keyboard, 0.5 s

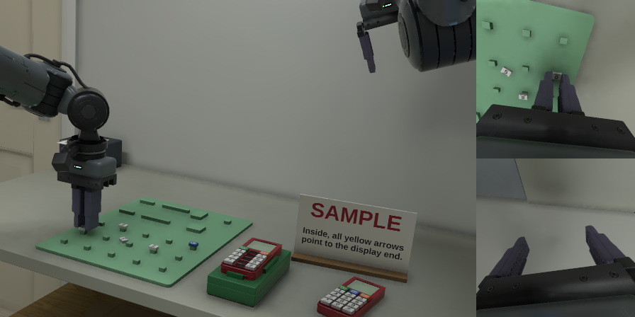R 308 42 1063, 39 91 15, -90 34 28, 94. L -249 377 964, 0 100 0, -91 0 41, 14. Base. Camera 406, 2 24 97, 100 -8 0

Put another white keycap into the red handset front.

L> d43 r26 s26 x6
